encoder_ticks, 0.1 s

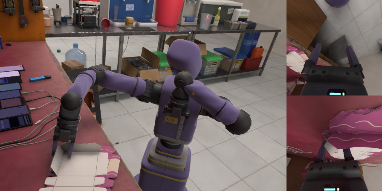R joints -35 120 47 80 105 -66 -10, 485 -344 834, 38 -1 -92, -35 92 -15, 40. L joints 121 14 -64 109 118 -111 105, 277 -7 915, 0 0 -100, 0 100 0, 68. Torso joints 144. Camera 993 -4 1400, -86 -16 -48, -25 96 12
1654,3408,2582,2953,3237,1293,1936,40,3429,2202,1318,3290,3386,786,3240,68,144

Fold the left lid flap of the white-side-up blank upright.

1638,3415,2595,2911,3283,1275,1908,0,3429,2202,1318,3289,3386,785,3240,68,144
